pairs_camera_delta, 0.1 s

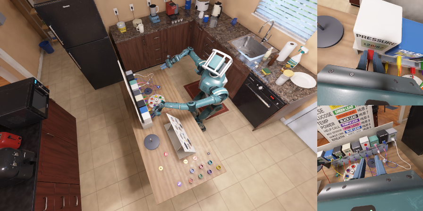R 39 -459 1653, -85 42 31, -21 -82 53, 27. L -75 122 1559, -56 63 54, -37 -77 52, 17. Base. Camera 1508, -8 -53 -84

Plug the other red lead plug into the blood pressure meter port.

R: position x=-1 y=+1 z=+1 rotation rx=+0.0 ry=+0.1 rz=-0.1 | L: position x=-4 y=+2 z=-2 rotation rx=-0.3 ry=-0.7 rz=+0.4 grip=-17 | base forward=+0 left=+0 turn_left=+0.0
